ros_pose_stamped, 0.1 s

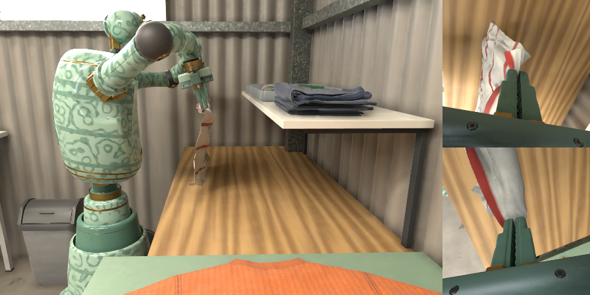R 384 -230 1105, 27 -4 -96, 95 -17 27, 2. L 455 202 1104, 27 -5 -96, 95 -17 28, 2. Base. Camera 225 -1365 1229, 18 96 -23, 98 -19 0
right_pose: {position: {x: 0.3840, y: -0.2299, z: 1.1048}, orientation: {x: 0.759, y: 0.637, z: 0.091, w: 0.102}}
right_gripper: {position: 0.0023}
left_pose: {position: {x: 0.4547, y: 0.2018, z: 1.1044}, orientation: {x: 0.759, y: 0.635, z: 0.090, w: 0.109}}
left_gripper: {position: 0.0022}
base: {forward: 0.0000, left: 0.0000, turn_left: 0.000}

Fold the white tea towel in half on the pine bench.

right_pose: {position: {x: 0.3578, y: -0.2176, z: 1.0997}, orientation: {x: 0.764, y: 0.640, z: 0.052, w: 0.055}}
right_gripper: {position: 0.0054}
left_pose: {position: {x: 0.4291, y: 0.2160, z: 1.0993}, orientation: {x: 0.765, y: 0.640, z: 0.046, w: 0.055}}
left_gripper: {position: 0.0000}
base: {forward: 0.0000, left: -0.0001, turn_left: 0.000}
